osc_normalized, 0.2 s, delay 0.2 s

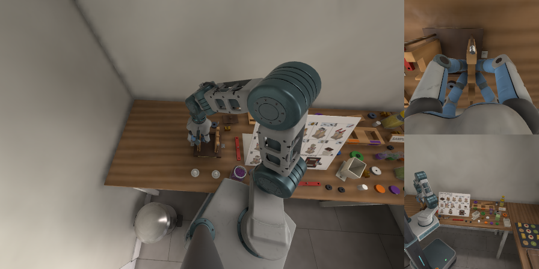R 267 400 105, 0 0 -100, 24 97 0, 20, tips 0 -19 156, 19 0 156, 0 19 156, -19 0 156. Base. Head 34 62. Camera -6 200 758, 39 26 -88, 56 -83 0

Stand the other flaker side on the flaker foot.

[0.006, 0.005, -0.028, -0.007, 0.010, -0.001, 0.94, 0.000, 0.000, 0.000, 0.000, 0.000, 0.000, 0.000, 0.000, 0.000, 0.000, 0.000, 0.000, 0.000, 0.000, 0.000, 0.000, 0.000]
